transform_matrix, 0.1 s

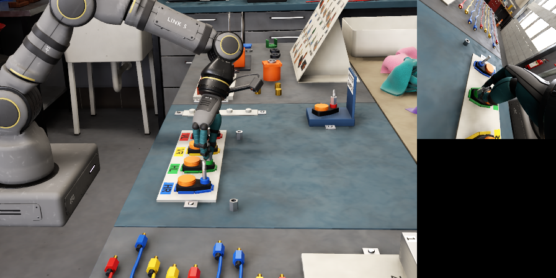R 475 -46 42, 1 0 -100, -44 -90 0, 1, tips 11 30 104, 14 50 105, 6 38 53. Base. Camera 574 -1055 469, -9 93 -37, 100 8 -4
matrix: 0.897 -0.443 0.008 0.475 -0.443 -0.897 -0.001 -0.046 0.007 -0.003 -1.000 0.042; gripper: 0.001; thumb: 0.011 0.030 0.104; index: 0.014 0.050 0.105; middle: 0.006 0.038 0.053
base: 0.000 0.000 0.000

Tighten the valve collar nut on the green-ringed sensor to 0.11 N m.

matrix: 0.877 -0.481 -0.002 0.475 -0.481 -0.877 -0.001 -0.046 -0.001 0.002 -1.000 0.040; gripper: 0.000; thumb: 0.020 0.060 0.089; index: 0.019 0.023 0.091
